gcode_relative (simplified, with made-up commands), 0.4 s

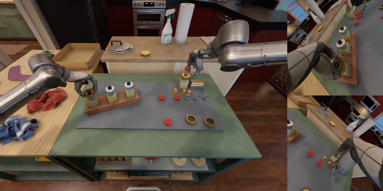R 625 -236 256, 0 0 -100, 98 20 0, 22, tips 14 24 134, 17 77 135, 7 47 80, -11 43 71. L 597 297 150, 0 1 -100, -79 62 1, 51, tips 13 -18 134, 26 -85 135, 7 -84 135, -11 -47 60. Base. Head 0 46. Camera 135 1 600, 70 0 -72, 0 -100 0

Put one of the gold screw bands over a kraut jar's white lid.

T1 G91 G1 X0.3 Y-0.2 Z-0.2 A0.0 B0.0 C0.0 S22.0
T2 G91 G1 X0.5 Y-0.4 Z0.3 A-0.1 B-0.2 C-44.9 S36.1
M100 (base) 0.0 -0.3 0.0
